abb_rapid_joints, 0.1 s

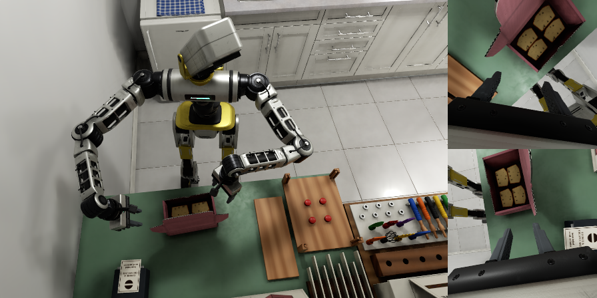R joints 87 39 -80 64 108 -92 -75, 542 -209 218, -9 39 -91, 98 20 -1, 40. L joints 74 35 -66 108 81 -98 20, 428 96 204, 7 -16 -98, -76 -65 5, 79. Torso joints 481. Base. Camera 833 101 1266, -49 0 -87, -3 100 1
T_ROB_R: MoveAbsJ [87.4,38.9,-79.9,64.4,107.8,-91.6,-75.0], vmax, fine, tool0;
T_ROB_R: g_MoveTo 39.7;
T_ROB_L: MoveAbsJ [74.3,35.2,-66.1,108.3,81.4,-97.7,20.0], vmax, fine, tool0;
T_ROB_L: g_MoveTo 78.9;
Set_torso [481.1];
Set_base [0.0,0.0,0.0];

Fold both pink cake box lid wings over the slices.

T_ROB_R: MoveAbsJ [86.9,36.8,-79.3,60.0,108.5,-92.1,-77.1], vmax, fine, tool0;
T_ROB_L: MoveAbsJ [73.7,38.3,-63.6,106.2,84.4,-95.6,7.6], vmax, fine, tool0;
